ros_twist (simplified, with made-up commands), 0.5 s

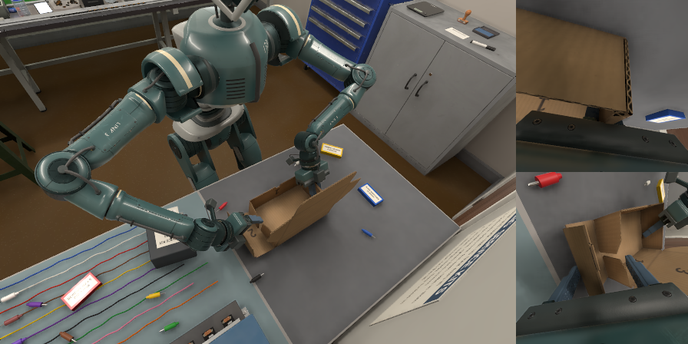R 380 -248 58, 15 68 -71, 16 70 70, 82. L 454 20 26, 55 -13 -83, 23 97 0, 9. Base. Camera 588 -535 813, -35 49 -79, 74 67 9

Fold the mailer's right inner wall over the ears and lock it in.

right_twist: {linear: {x: 0.020, y: 0.081, z: 0.072}, angular: {x: 0.00, y: 0.00, z: 0.00}}
right_gripper: {position: 0.082}
left_twist: {linear: {x: 0.000, y: 0.000, z: 0.000}, angular: {x: 0.00, y: 0.00, z: 0.00}}
left_gripper: {position: 0.007}
cmd_vel: {linear: {x: 0.000, y: 0.000}, angular: {z: 0.000}}
